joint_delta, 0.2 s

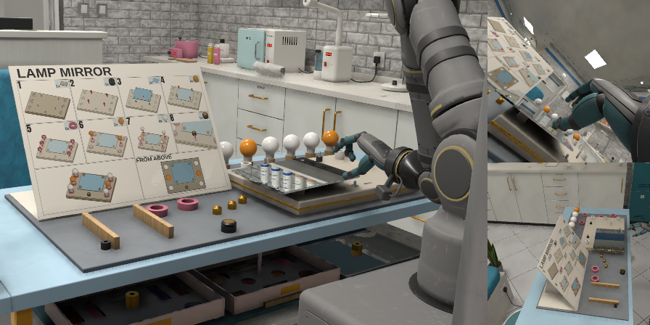R joints 9 34 -32 138 -36 -94 22, 467 -156 960, 83 3 -56, 56 2 83, 28, tips 13 13 106, 14 68 107, 4 39 81. Torso joints 537. Base. Camera -365 647 1234, 80 -55 -24, -56 -83 4

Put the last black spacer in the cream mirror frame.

R500500500500500500500553t500476497i505520498m501545525 B500500500
